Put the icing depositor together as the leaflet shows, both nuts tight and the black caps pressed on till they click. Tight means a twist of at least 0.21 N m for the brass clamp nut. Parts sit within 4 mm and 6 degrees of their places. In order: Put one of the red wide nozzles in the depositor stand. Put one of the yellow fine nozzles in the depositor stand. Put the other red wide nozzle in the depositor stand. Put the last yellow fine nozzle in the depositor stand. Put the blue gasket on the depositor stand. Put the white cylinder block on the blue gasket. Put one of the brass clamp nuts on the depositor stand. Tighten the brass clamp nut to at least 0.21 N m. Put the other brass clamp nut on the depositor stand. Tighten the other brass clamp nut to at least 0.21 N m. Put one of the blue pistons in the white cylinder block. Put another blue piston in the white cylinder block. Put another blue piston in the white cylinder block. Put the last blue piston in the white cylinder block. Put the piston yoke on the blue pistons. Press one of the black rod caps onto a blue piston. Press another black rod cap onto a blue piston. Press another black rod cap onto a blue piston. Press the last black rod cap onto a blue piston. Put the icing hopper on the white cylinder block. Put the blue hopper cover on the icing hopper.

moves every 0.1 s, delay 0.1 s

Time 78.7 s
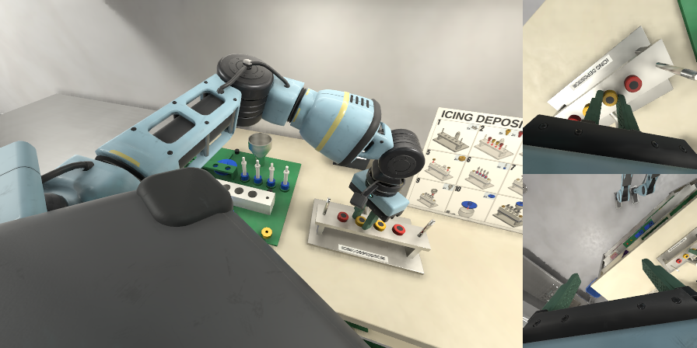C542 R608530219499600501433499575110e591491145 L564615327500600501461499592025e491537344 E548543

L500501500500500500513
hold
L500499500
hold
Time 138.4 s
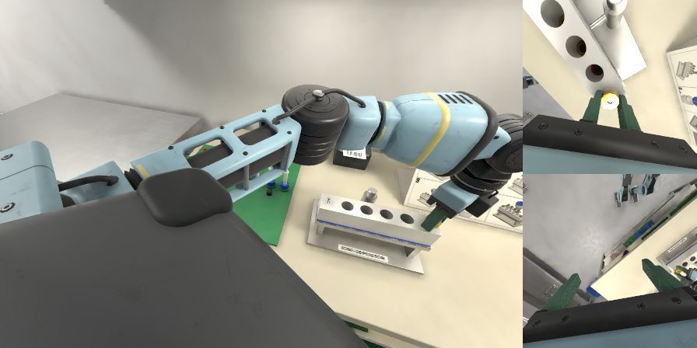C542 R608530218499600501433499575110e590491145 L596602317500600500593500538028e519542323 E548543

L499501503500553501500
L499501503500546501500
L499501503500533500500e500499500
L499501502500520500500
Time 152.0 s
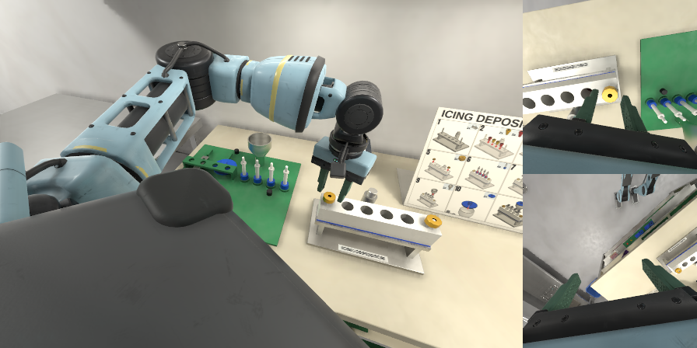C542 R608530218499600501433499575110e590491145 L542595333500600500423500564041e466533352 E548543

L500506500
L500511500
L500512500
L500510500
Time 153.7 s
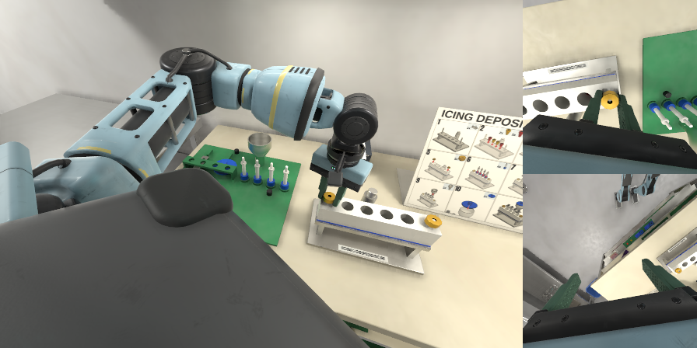C542 R608530218499600501433499575110e590491145 L542601333500600500423500564028e467536352 E548543

L500501500500544500500
L500501501500549500500e499501500
L500501501500552500500
L500501501500552500500
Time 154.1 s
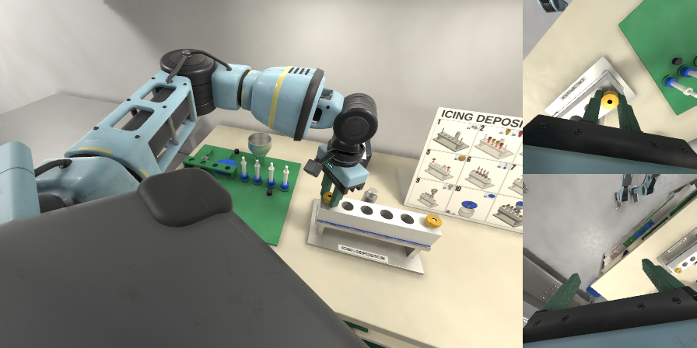C542 R608530219499600501433499575110e591491145 L542601333500600500476500597028e467536352 E548543

L500501501500553500500e499503501
L500501501500553500500
L500501501500553500500e500501500
L499501501501552500500
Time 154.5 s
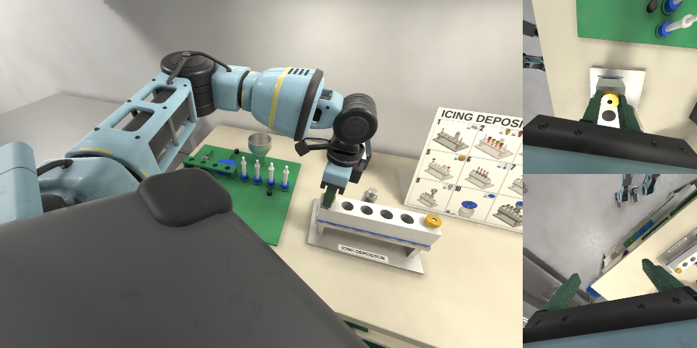C542 R608530218499600501433499575110e591491145 L542601333500600500553500585028e467537353 E548543

L499501501501552500500
L500501501500553500500e500501500
L500501501500553500500
L500501501501552500500
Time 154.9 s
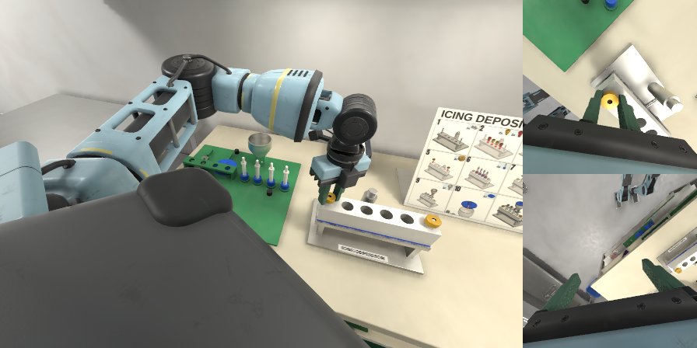C542 R608530219499600501433499575110e591491145 L542601333500600500598500520028e467538353 E548543

L500501501501552500500e501501500
L500501501500553500500
L500501501500552500500
L500501502501552500500e500501500
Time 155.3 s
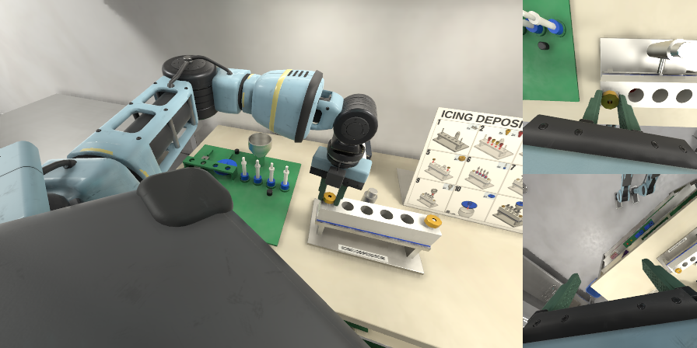C542 R608530219499600501433499575110e591491145 L542601333500600500582500443028e467539353 E548543

L500501501501552500500
L500501501500550500500
L500501501500539500500e500500500
L500501501501525500500
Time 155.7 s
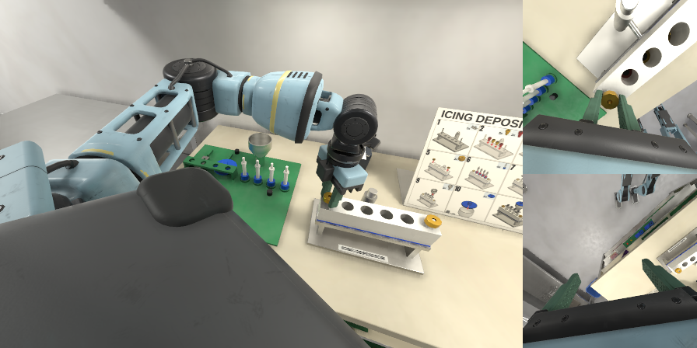C542 R608530219499600501433499575110e591491145 L542601333500600500517500402028e467540353 E548543

L500501501500513500500
hold
hold
L500501501500500500514
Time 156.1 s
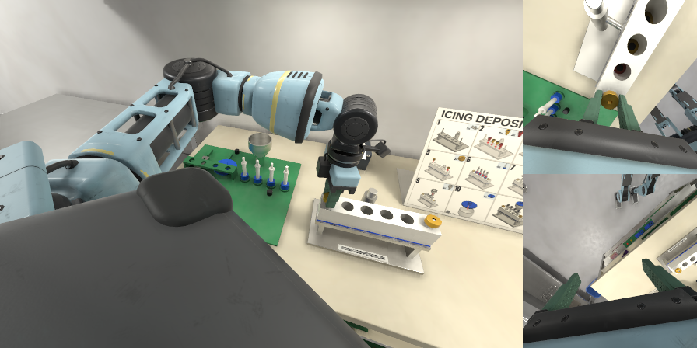C542 R608530219499600501433499575110e591491145 L542601334500600500493500400028e467540353 E548543

L500501501500500500512
hold
hold
L500500500501497500500
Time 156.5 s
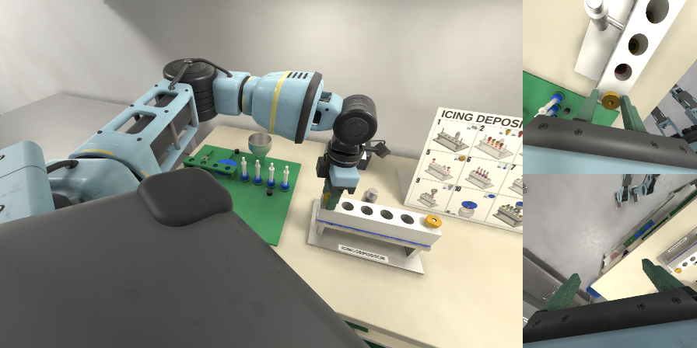C542 R608530219499600501433499575110e591491145 L542602334500600500493500400040e467540353 E548543

L500500500500483500500
L500500500500467499500
L500500500500456500500e500497500
L500500500500451500500
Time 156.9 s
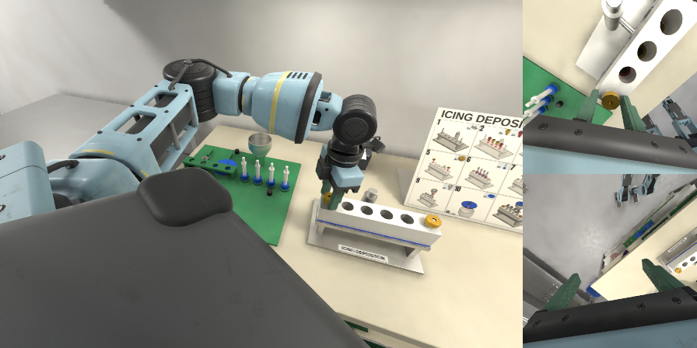C542 R608530219499600501433499575110e591491145 L542601334500600500519500402040e466540353 E548543

L501499500500448500500
L500500500500448500500e500497500
L500501500500448500500
L500500500500448500500
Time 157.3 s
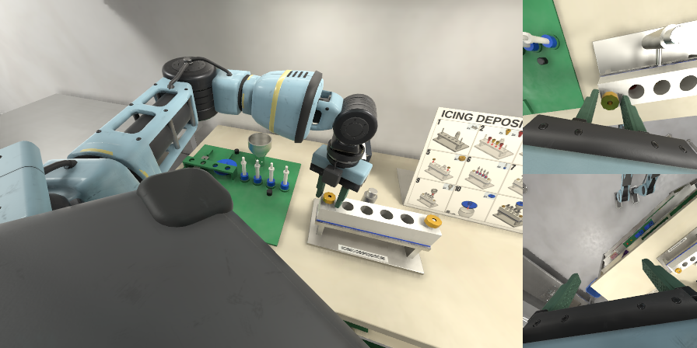C542 R608530218499600501433499575110e590491145 L542601334500600500582500443040e467539353 E548543

L500499500500447500500e501496499
L500500500500447500500
L500500500500448499500
L500501500500448500500e500499500
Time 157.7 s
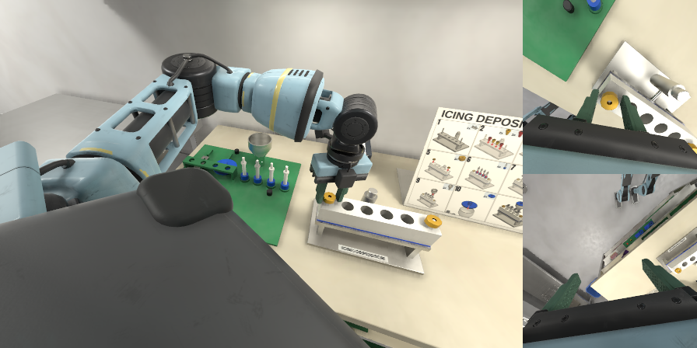C542 R608530219499600501433499575110e591491145 L542601334500600500598500520040e467538353 E548543

L500500500500448500500
L500500500500448500500
L500500500500448500500e500497500
L500500500500448500500
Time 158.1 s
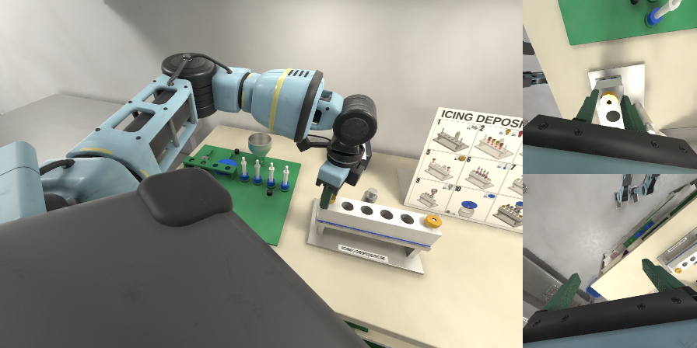C542 R608530219499600501433499575110e591491145 L542601334500600500554500584040e467538353 E548543

L500500500499448500500e501496499
L500500500499448499500
L500500500500448499500
L500501499500448500500e501498500
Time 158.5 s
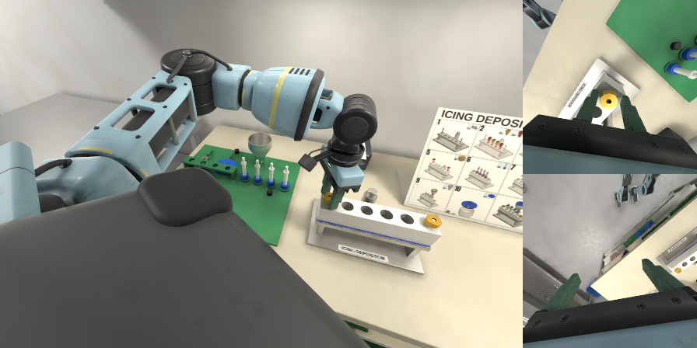C542 R608530219499600501433499575110e591491145 L542601334500600500478500597040e467536352 E548543

L500500500500449500500
L500499500500449500500
L500499500499448500500e500496499
L500500500499448500500
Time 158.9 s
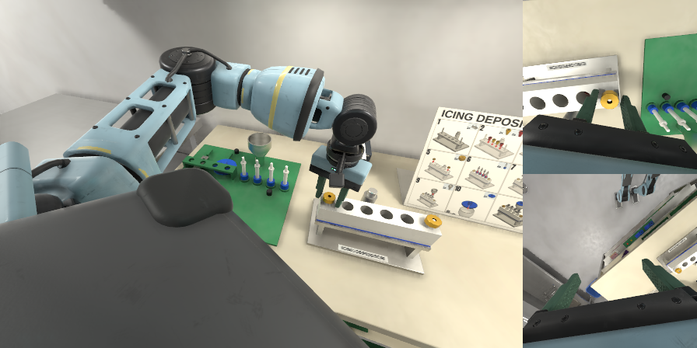C542 R608530218499600501433499575110e590491145 L541601334500600501415500552040e467536352 E548543

L500500500500448500500
L500502500500448500500e501497500
L500500500500448500500
L500499500500450500500
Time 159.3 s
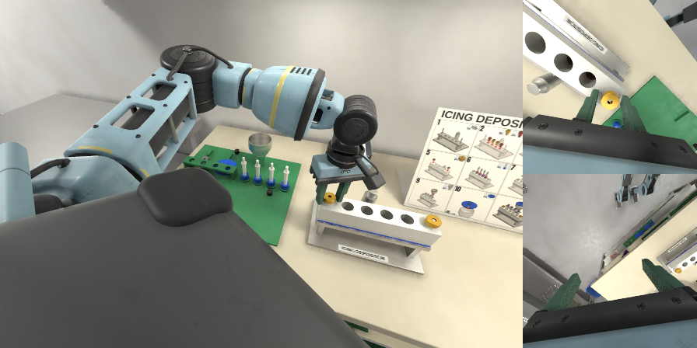C542 R608530219499600501433499575110e591491145 L542601334500600500403500475040e467534352 E548543

L500499500500461499500
L500501500500474500500e500497499
L500501500500488500500
L500499500500497500500
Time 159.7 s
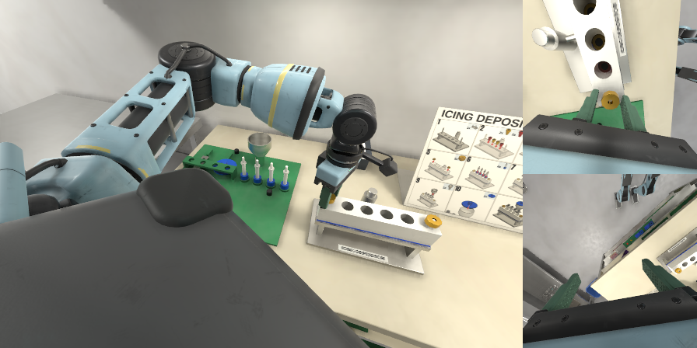C542 R608530219499600501433499575110e591491145 L542601334500600500436500423040e467533352 E548543

hold
L500500500500500500476
hold
hold
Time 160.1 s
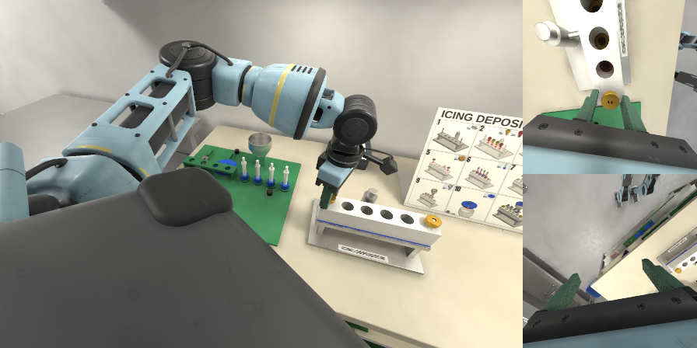C542 R608530219499600501433499575110e591491145 L542602334500600500436500423036e467533352 E548543

hold
L501500501500503500500
L501500501500517500500
L501500501500532500500
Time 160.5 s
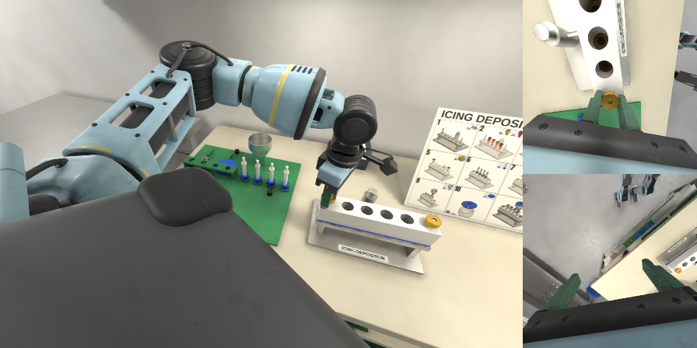C542 R608530219499600501433499575110e591491145 L542602334500600500435500424028e467533352 E548543

L501500500500543500500e501500500
L501500500500550500500
L500500500500553500500
L500500500500553500500
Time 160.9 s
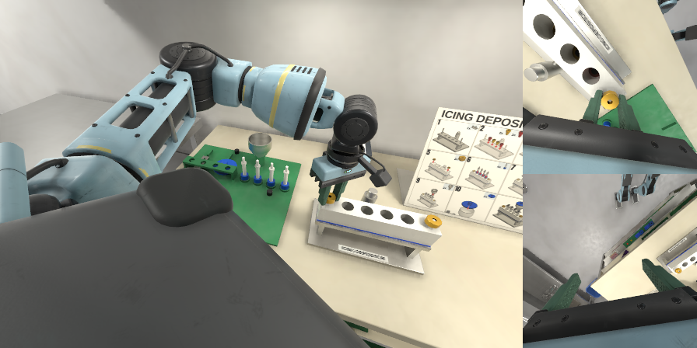C542 R608530219499600501433499575110e591491145 L542601334500600500401500485028e467535352 E548543

L500500500500553500500e500501500
L500500500500552500500
L500500500500552500500
L500500501500553500500e498502501
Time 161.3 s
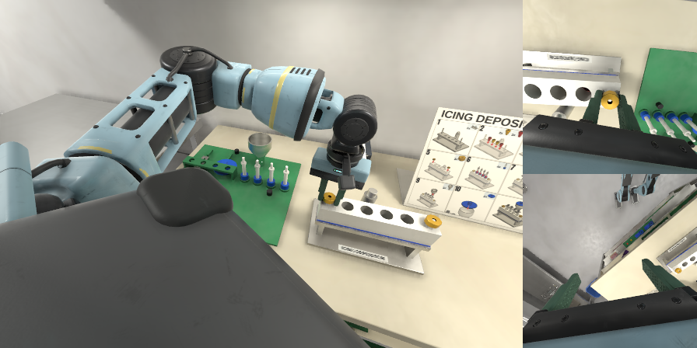C542 R608530219499600501433499575110e591491145 L542602334500600500415500553028e467536352 E548543

L500500501500552500500
L500500501501552500500
L500500501501552500500e499500500
L499500501500552500500
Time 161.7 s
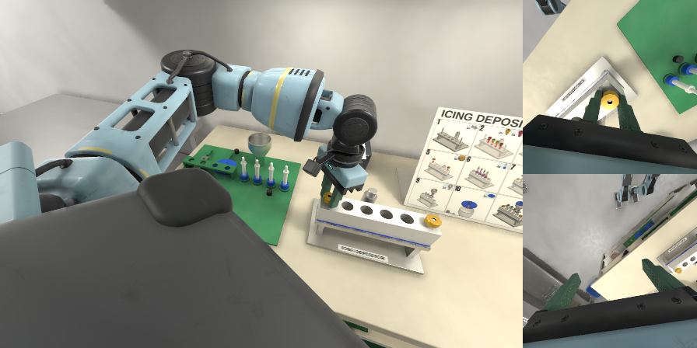C542 R608530218499600501433499575110e590491145 L542601333500600500479500598028e467537353 E548543

L499500501500553500500
L499500501501553500500e500500500
L500500502501552500500
L500500502500552500500
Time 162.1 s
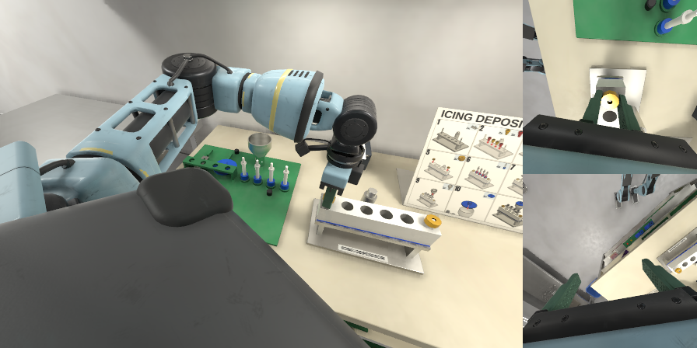C542 R608530219499600501433499575110e591491145 L542602333500600500556500583028e467538353 E548543

L500500502500552500500e500500500
L500500502501552500500
L500500502501553500500
L500500502500552500500
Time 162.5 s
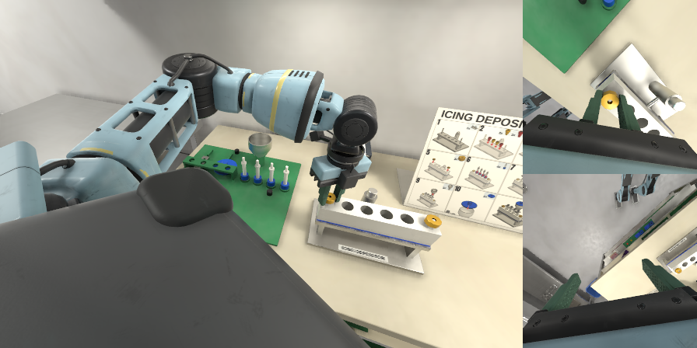C542 R608530219499600501433499575110e591491145 L542602333500600500599500517028e467538353 E548543

L500500502500552500500e499500500
L500500502501553500500
L500500502501553500500
L500500502500552500500e499501501
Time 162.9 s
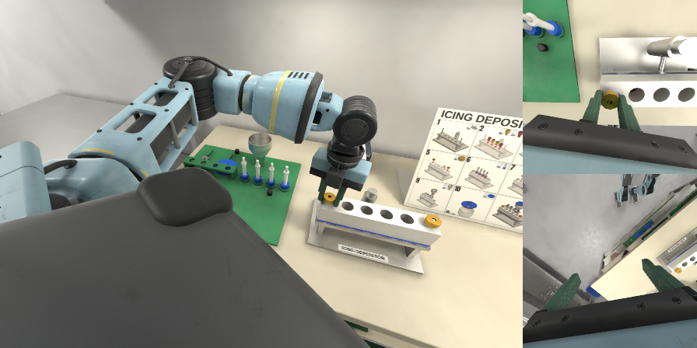C542 R608530219499600501433499575110e591491145 L542602333499600500580500441028e467540353 E548543

L501500502500552500500
L501500502501550500500
L501500502500539499500e499499500
L501500502500526500500
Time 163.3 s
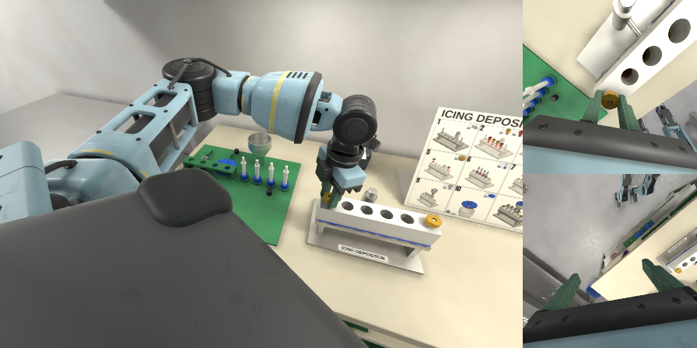C542 R607529218499600501433499575110e591491145 L541601333499600500515500401028e467540353 E548543

L501500501501513500500
hold
hold
hold
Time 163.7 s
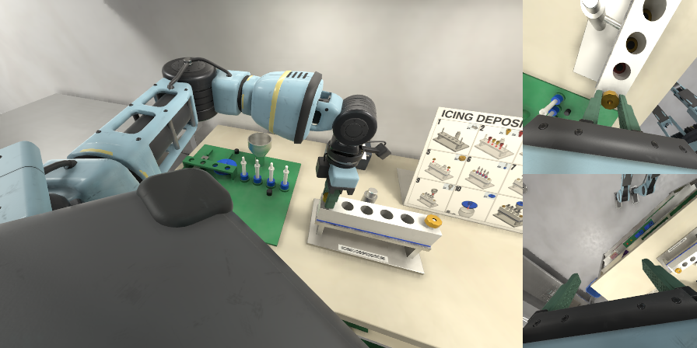C542 R607529218499600501433499575110e590491145 L541601333499600500490500401028e467540353 E548543

L501500501500499499514
L501500501500499499512
hold
hold
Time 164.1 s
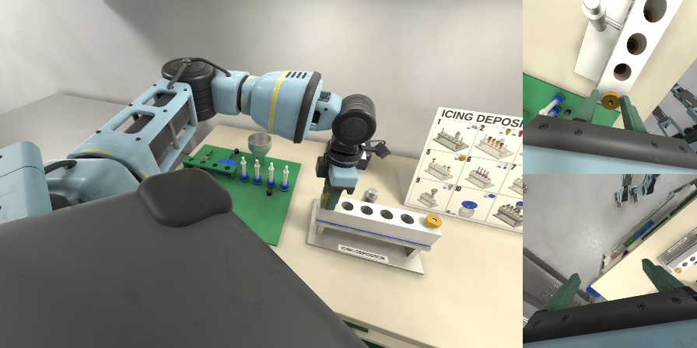C542 R607529218499600501433499575110e590491145 L542601333500600500490500400040e466540353 E548543

L500500500500491500500
L500500500500475500500
L500500500500462500500
L500500500500453500500e501497499
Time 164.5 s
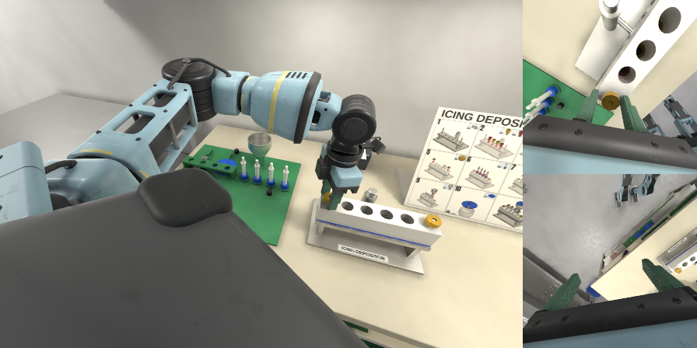C542 R607529218499600501433499575110e590491145 L542601333500600500516500401040e466540353 E548543

L500500500500449500500
L500500500500448500500
L499501500500448500500e501498500
L500499500500448500500
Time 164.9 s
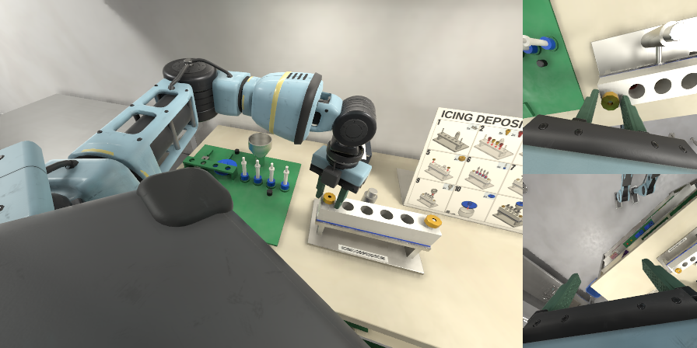C542 R608530219499600501433499575110e591491145 L542602334500600500580500441040e467540353 E548543

L500500500499448500500
L500500500500448500500e499497500
L500500500500448500500
L501500499500448500500
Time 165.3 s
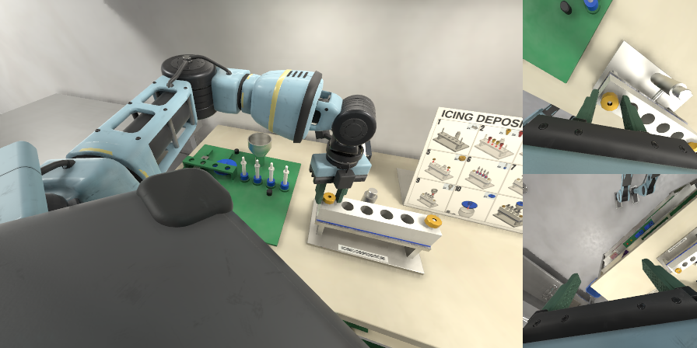C542 R608530218499600501433499575110e591491145 L542601334500600500597500525040e467538353 E548543

L500500500500447500500e501496499
L500500500500448500500
L500500500500449500500
L500501500499448500500e500498500
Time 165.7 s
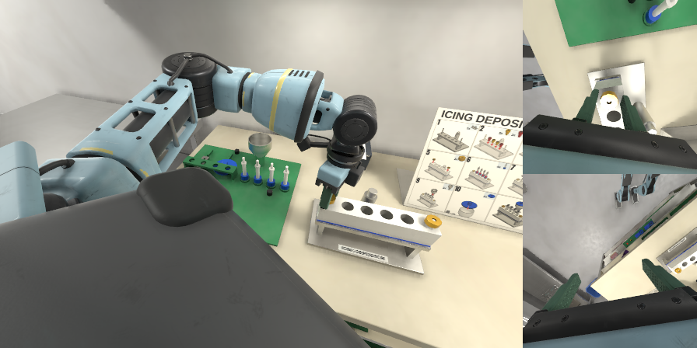C542 R608530219499600501433499575110e591491145 L542602334500600500557500582040e467538353 E548543

L500499501500448499500
L500499500500448500500
L500500499500448500500e500498500
L500501500500448500500
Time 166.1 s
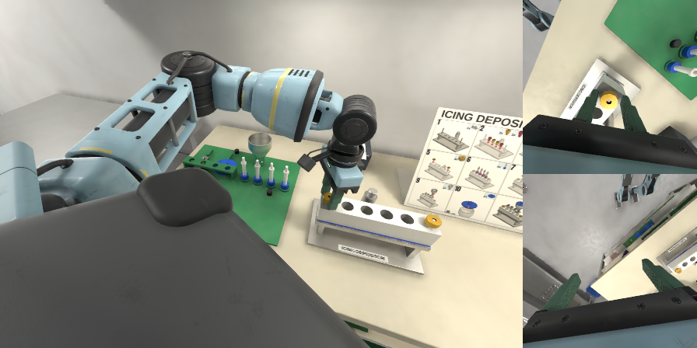C542 R608530219499600501433499575110e591491145 L542602334500600500481500598040e467537352 E548543

L500500500499448500500e499497500
L500500500499448500500
L500500500500449500500
L500500500500448500500e500496499
